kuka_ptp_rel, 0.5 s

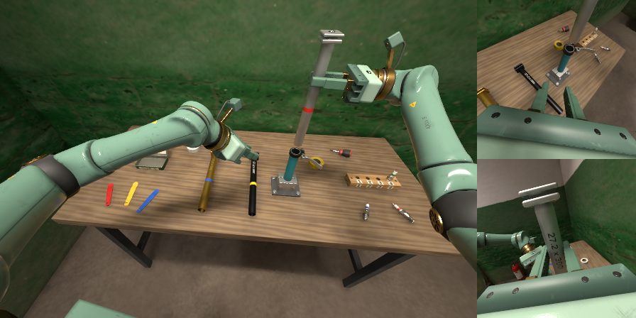R joints 72 14 -23 53 146 -98 -36, 621 -68 431, -1 100 1, 100 1 -1, 27. L joints 65 40 -62 115 76 -73 41, 528 68 249, 49 -53 -69, -73 -68 0, 30. Torso joints 346. Base. Camera 143 18 605, 69 15 -70, 22 -98 0

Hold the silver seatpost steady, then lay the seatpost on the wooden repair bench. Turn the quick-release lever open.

R: PTP_REL {A1 -2.67, A2 7.65, A3 -3.75, A4 19.04, A5 -3.71, A6 2.15, A7 11.43}
R: GRIP(0.4)
L: PTP_REL {A1 0.01, A2 -0.04, A3 0.00, A4 -0.11, A5 0.02, A6 0.02, A7 -0.08}
